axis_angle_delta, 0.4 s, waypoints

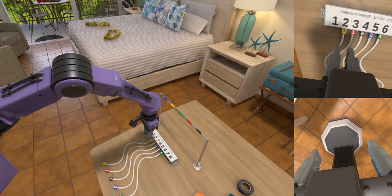R 352 -68 186, 0 0 -100, 0 -100 0, 94. L 495 483 76, -1 -1 -100, 59 -80 0, 14. Base. Camera 561 -25 715, -11 77 -63, 99 15 1

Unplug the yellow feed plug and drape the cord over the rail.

right position: -0.1 0.0 0.0; rotation: -0.53 0.83 0.19 0.1
left position: 1.8 1.7 -3.3; rotation: 0.12 -0.23 0.97 2.1
base: 0.0 0.0 0.0
